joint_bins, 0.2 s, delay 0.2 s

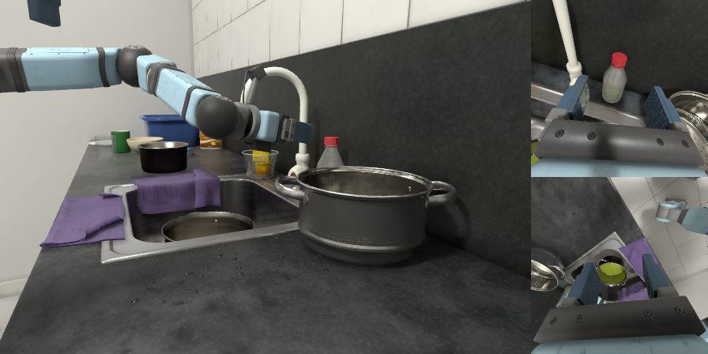R joints 129 -7 -112 69 -44 83 136, 557 144 486, 0 0 -100, -94 -33 0, 60. L joints 99 52 -114 87 17 -87 -74, 748 554 330, 54 82 -19, 84 -55 0, 80. Torso joints 267. Camera 953 -129 395, -35 91 -22, 93 36 0

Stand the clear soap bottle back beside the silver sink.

done
